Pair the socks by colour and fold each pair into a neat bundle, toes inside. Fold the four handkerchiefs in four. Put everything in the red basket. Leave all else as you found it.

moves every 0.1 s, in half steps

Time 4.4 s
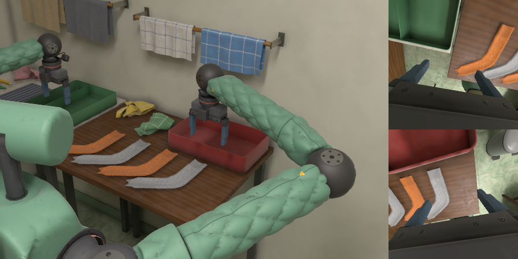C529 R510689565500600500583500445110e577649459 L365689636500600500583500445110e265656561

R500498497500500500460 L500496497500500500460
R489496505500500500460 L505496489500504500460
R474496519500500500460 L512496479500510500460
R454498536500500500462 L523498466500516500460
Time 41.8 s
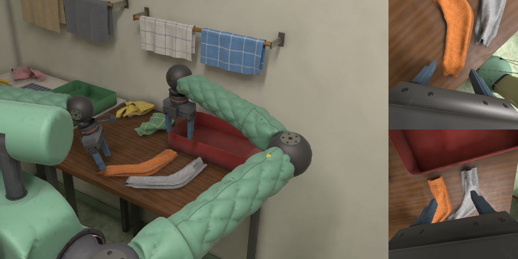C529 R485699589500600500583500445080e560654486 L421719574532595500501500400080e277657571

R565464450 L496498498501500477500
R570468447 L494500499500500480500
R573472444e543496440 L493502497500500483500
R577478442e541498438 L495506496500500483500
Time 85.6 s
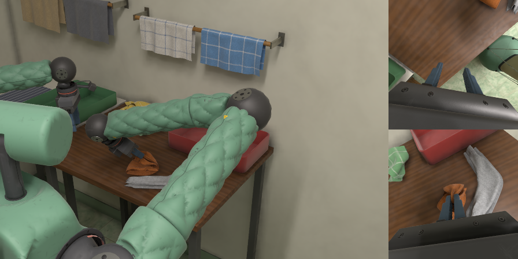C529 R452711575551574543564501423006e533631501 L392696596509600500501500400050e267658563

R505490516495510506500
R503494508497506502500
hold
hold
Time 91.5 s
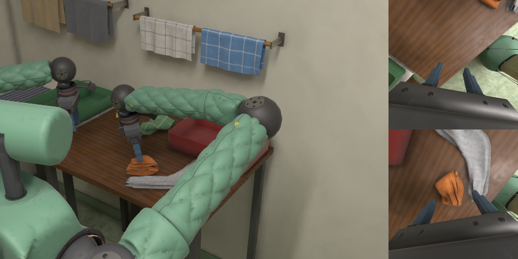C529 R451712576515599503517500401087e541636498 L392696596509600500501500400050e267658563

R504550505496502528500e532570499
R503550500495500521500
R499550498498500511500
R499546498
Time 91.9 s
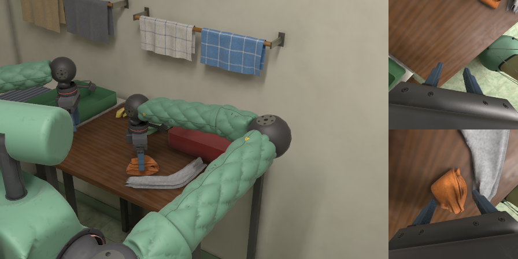C529 R451722577500600500517500401087e547648497 L392696596509600500501500400050e266658562

R500536497
R500524497
R500510497
R500500497
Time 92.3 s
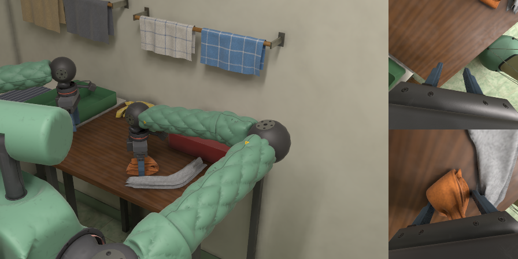C529 R451729577500600500516500401087e547651498 L392696596509600500501500400050e267658562

hold
hold
hold
hold
R500498497
R500500497
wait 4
R502500499500500500497
hold
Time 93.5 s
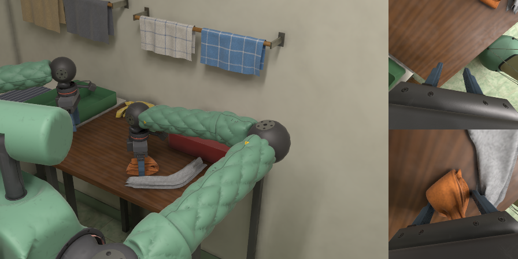C529 R451729577500600500516500401087e547651498 L392696596509600500501500400050e267658563

R500498497
hold
R500498497503500500497
hold
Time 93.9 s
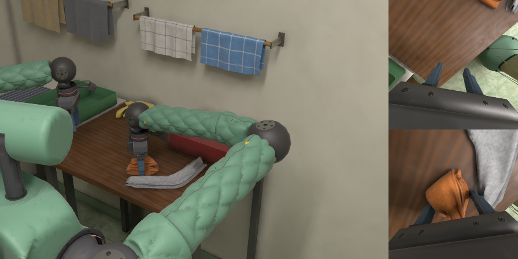C529 R451729577500600500516500401080e547651498 L392696596509600500501500400050e267658563

R500498500501500502497
hold
R500498497502500499497
R500500497502500499500
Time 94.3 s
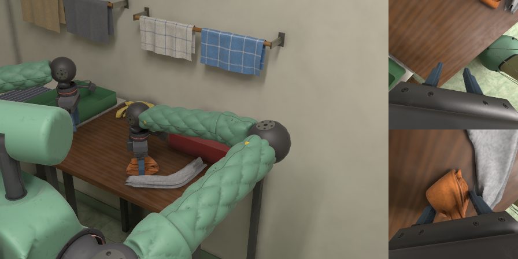C529 R451729577500600500516500401075e547652498 L392696596509600500501500400050e267658563

R500500497500500500497
R500498497
R502498499503500500497
hold
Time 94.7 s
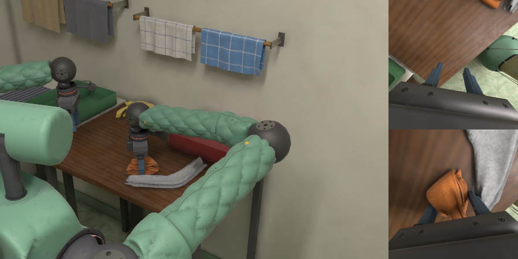C529 R451729577500600500516500401069e547652498 L392696596509600500501500400050e267658563

R500500497502500499497
R499500498500500500500
R499498498500500500497
hold
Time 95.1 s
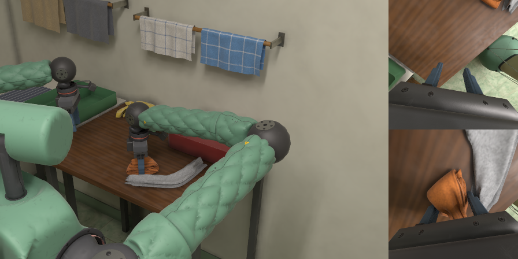C529 R451729577500600499516499401063e547652498 L392696596509600500501500400050e267658563

R500500497503500500497
hold
R500498497501500502497
R502498499500500500500
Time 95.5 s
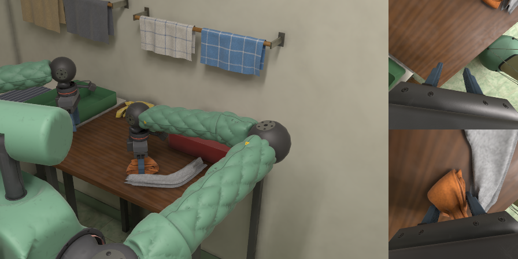C529 R451729577500600500516500401058e547652498 L392696596509600500501500400050e267658563

R502500499500500500497
hold
R500498497503500500497
hold
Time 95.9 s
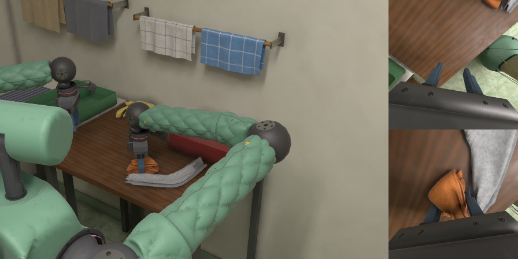C529 R451729577500600500517500401052e547652498 L392696596509600500501500400050e267658563

R499500498502500499497
R499500498500500500500
R499498498500500500497
hold
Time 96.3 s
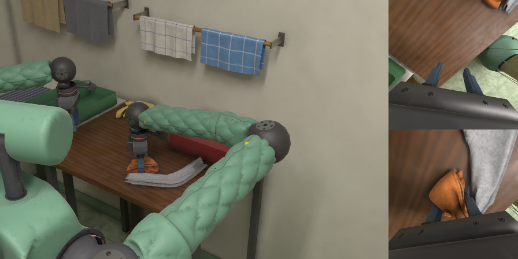C529 R451729577500600500517499401047e547652498 L392696596509600500501500400050e267658563

R502498499503500500497
hold
R500500497500500500497
R500500497500500500500
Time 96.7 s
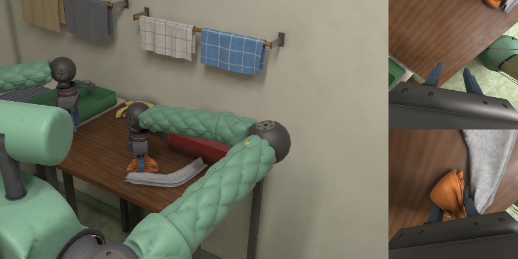C529 R451729577500600500517500401041e547652498 L392696596509600500501500400050e267658563

R500498497500500500497
hold
R499500498501500502497
hold
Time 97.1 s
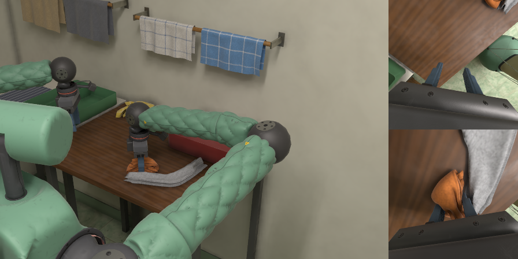C529 R451729577500600500517500401036e547652498 L392696596509600500501500400050e267658563

R500498497502500499497
hold
R500498497500500500497
hold
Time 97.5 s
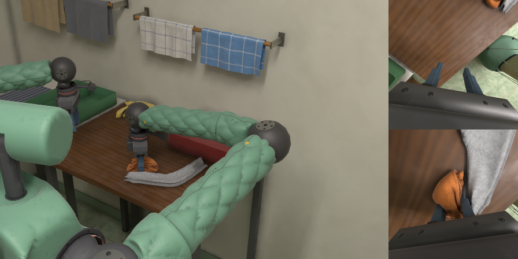C529 R451729577500600499517499401030e547652498 L392696596509600500501500400050e267658563

R502500499
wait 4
R500498497
hold
hold
R502496499502500499497
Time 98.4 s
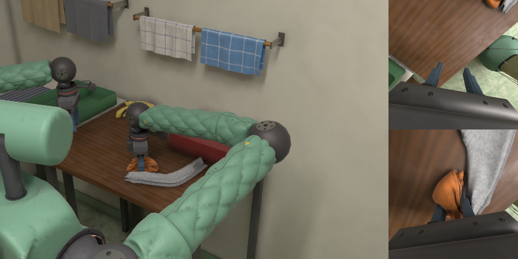C529 R451729577500600499517499401030e547652498 L392696596509600500501500400050e267658563

R502492499
R500490497501500502497
R500490497501500502500
R500492497500500500497
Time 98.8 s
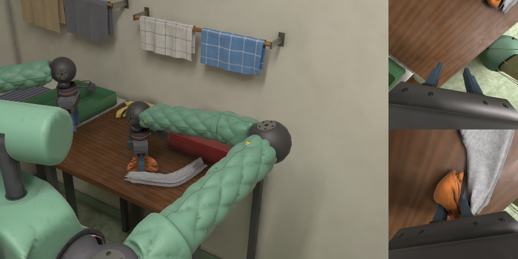C529 R451727577500600500517500401022e548651497 L392696596509600500501500400050e267658563

hold
hold
hold
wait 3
R502486499
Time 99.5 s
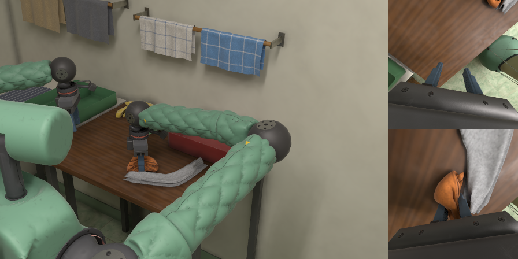C529 R451727577500600500517500401022e547651497 L392696596509600500501500400050e267658563

R502472499
R504456499500498500500
R507448500
R511444502500496500500
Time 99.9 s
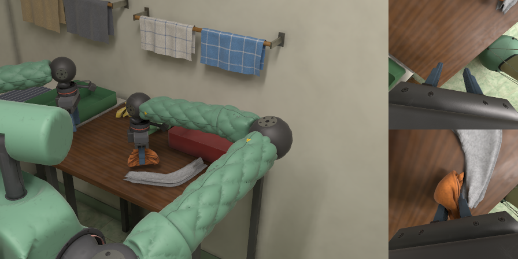C529 R452719578500600500518500402022e548648496 L392696596509600500501500400050e267658563

R512444503501494502500
R519446506500492500500
R523450508500490500500
R530450511502490499500
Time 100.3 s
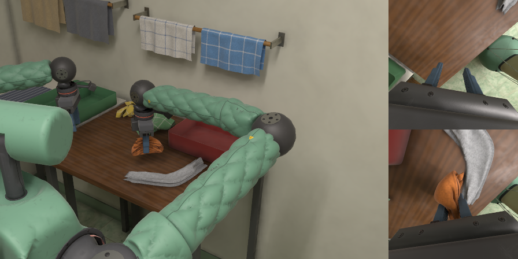C529 R456708580500600500524500403022e549644494 L392696596509600500501500400050e267658563

R533454511502492499500e503486493
R530462511500494500500e501488494
R523472508500494500500
R512486503
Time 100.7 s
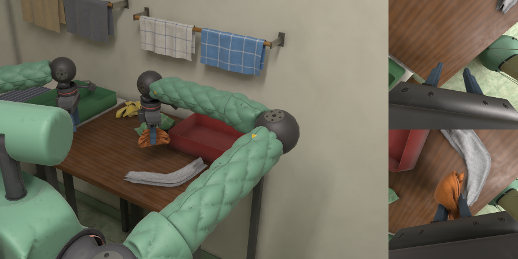C529 R462702582500600500528500404022e550640491 L392696596509600500501500400050e266658562

hold
hold
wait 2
R517496500502496499500
R536494506500492497500
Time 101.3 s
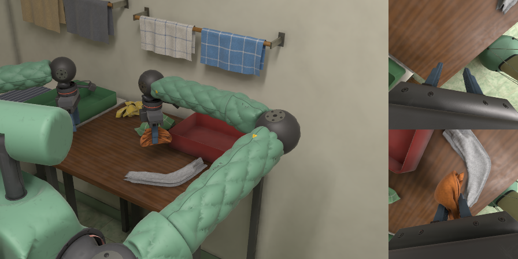C529 R464701583501600501530500405022e551640491 L392696596509600500501500400050e267658563

R559494509502486496500
R573494512504482495500
R581494513504480495500
R581494516503480493500
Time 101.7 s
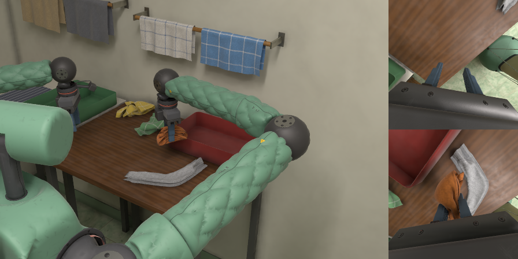C529 R477701585503600503540501409022e556642486 L392696596509600500501500400050e267658563

R581494516504480492500
R581494516504480492500
R579496514504480492500
R581496516504480492500e514504485
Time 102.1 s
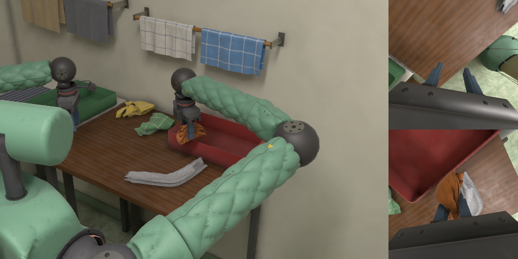C529 R494700589508600506553500415022e561643481 L392696596509600500501500400050e266658562

R578496515504480495500
R578496515504480495500
R581502513504482495500
R583504512504482495500
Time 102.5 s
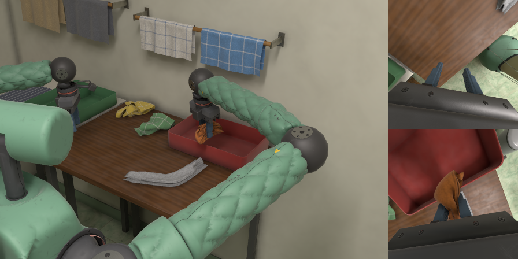C529 R512701593511599510566500425022e565644476 L392696596509600500501500400050e266658562

R588508513505482496500
R584512511505480496500
R581514513505480496500
R573518516504482495500
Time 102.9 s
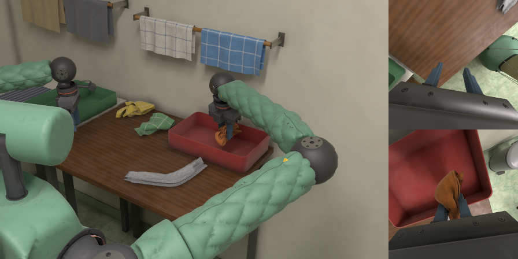C529 R529704596511598514576501435022e570648471 L392696596509600500501500400050e266658562

R564520520504484495500
R554520523503486498500
R544524523500490500500
R539530523498494501500e489526525
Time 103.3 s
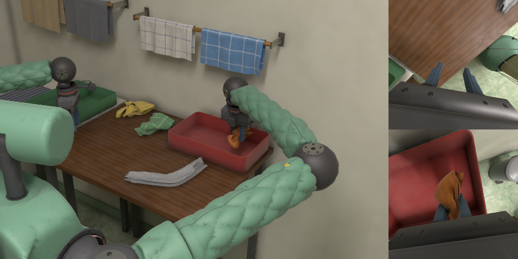C529 R540710601511598516581500442022e571652471 L392696596509600500501500400050e266658562

R535536524498496501500e487526527
R532536524498496501500
R529536523498496501500
R525534524497496502500
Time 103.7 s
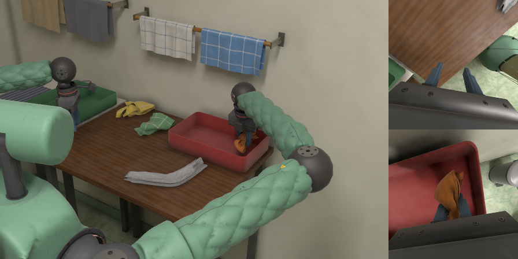C529 R547718607510599514583500444022e569657474 L392696596509600500501500400050e266658562

R520530525494498505500
R516528523492500506500
R513522518492500506500
R508514511494500505500
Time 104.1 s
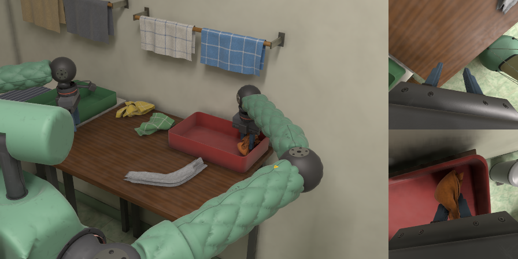C529 R550724612505600508583500445022e566662481 L392696596509600500501500400050e266658562

R505504504
hold
hold
hold
hold
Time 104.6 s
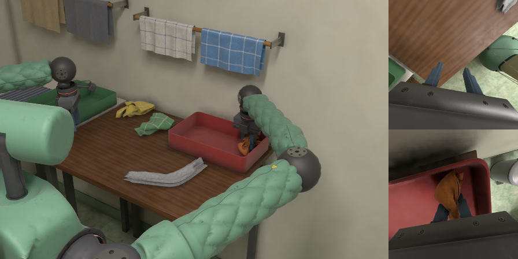C529 R550724612505600507583500445022e565662482 L392696596509600500501500400050e266658562

hold
R500502497
R500504497498500501500
R500506497
R502506499
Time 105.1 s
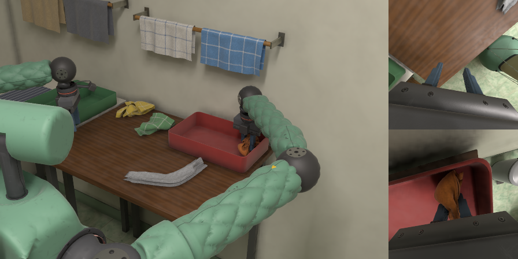C529 R550725612504600507583500445022e564663483 L392696596509600500501500400050e266658562

R502508499
R500506497498500501500
hold
R500496497500500500500
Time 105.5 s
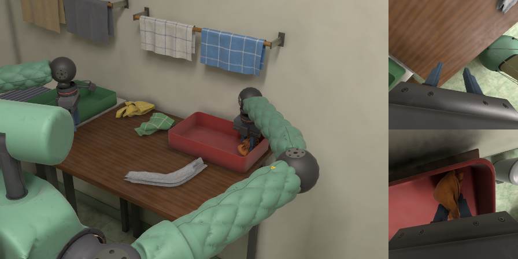C529 R550727613504600506583500444022e564664483 L392696596509600500501500400050e266658562

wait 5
R500498497500500500540
R500498497500500500540
R500498497500500500540
R500498497500500500537
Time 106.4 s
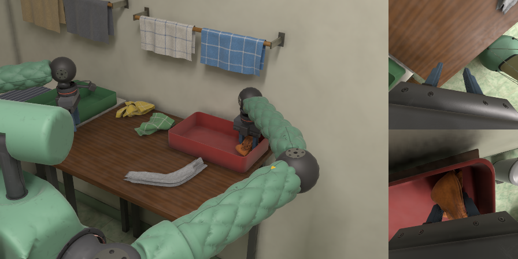C529 R550727613504600506583500445054e564664483 L392696596509600500501500400050e266658562

hold
hold
hold
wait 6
R499488498504500499500
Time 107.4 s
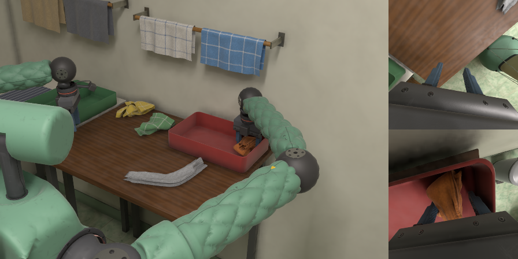C529 R550727613504600506583500445069e564664483 L392696596509600500501500400050e266658562

R499478498509500496500
R500464497513500491500
R500458493515500489500
R499454491517500490500
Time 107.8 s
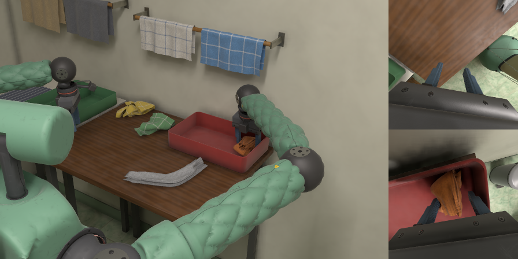C529 R550721612509599514583500445069e566660479 L392696596509600500501500400050e266658562

R497454490517500490500
R492450486513500491500
R490450475508500494500
R483446466
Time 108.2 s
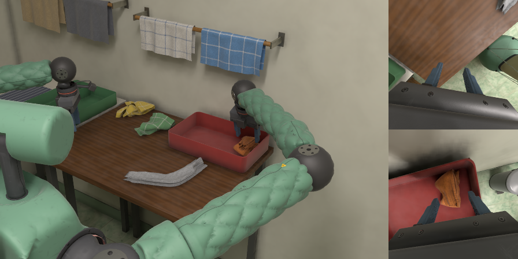C529 R549712610516596523583500445069e570655473 L392696596509600500501500400050e266658562

R481448457503500498500
R479452451503500498500
R480456445
R481464440495500504500
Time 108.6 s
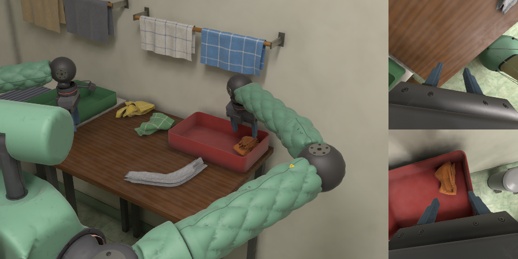C529 R544702600517595525583500445069e574649465 L392696596509600500501500400050e266658562

R482468434489500508500e509486479
R484472427484500512500e510486476
R487472418482500513500e513492471
R492474410484500512500
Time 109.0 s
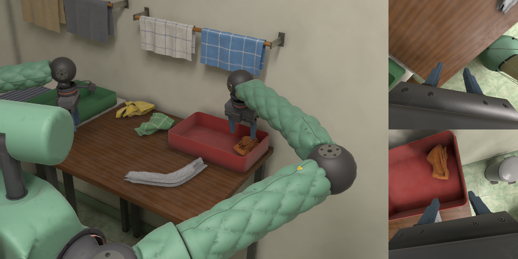C529 R541696586511598516583500445069e577646457 L392696596509600500501500400050e266658562

R495476405484500512500
R498478398484500512500
R498482398483500510500
R500488411484500509500e517502455
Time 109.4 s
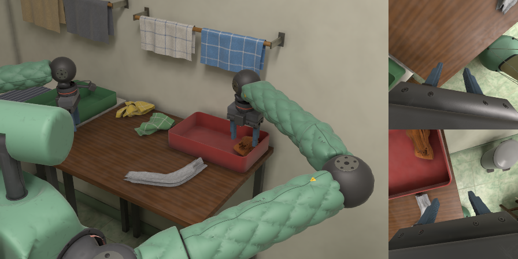C529 R540692566503600505583500445069e583646444 L392696596509600500501500400050e266658562

R500492431489500508500e512502469
R500496463
hold
hold
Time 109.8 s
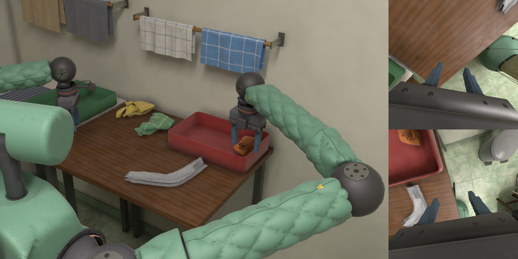C529 R540692557500600501583500445069e585645438 L392696596509600500501500400050e266658562

hold
L517502485499502496530
L539508472500502490500
L561516461499504486500
